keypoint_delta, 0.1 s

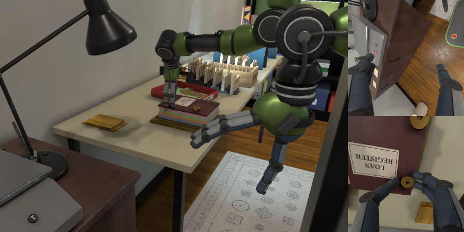R 4 397 1086, 1 100 -1, -20 -1 -98, 28, tips 0 -22 145, 12 22 146, -12 22 147. L 109 273 448, -59 81 6, 81 59 -6, 126, tips 0 75 145, 12 -74 147, -12 -74 147. Base. Camera 1286, 1 39 92, 100 -3 0

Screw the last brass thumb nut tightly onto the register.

R499500499474500493523500510t500503500i500495500m500495500 L500500500 B500500500
